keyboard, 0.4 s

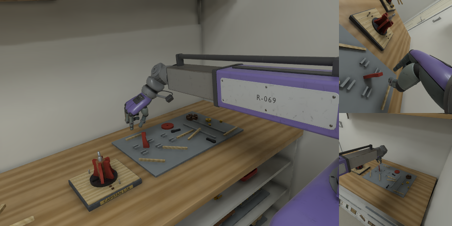R -162 396 874, -17 95 26, -84 0 -54, 7, tips 15 29 122, 15 66 123, 6 37 87, -9 31 78, -18 32 70. Base. Camera 498, -3 37 93, 100 7 0

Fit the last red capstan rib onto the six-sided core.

> d18 f1 s5 i3 q29 j3
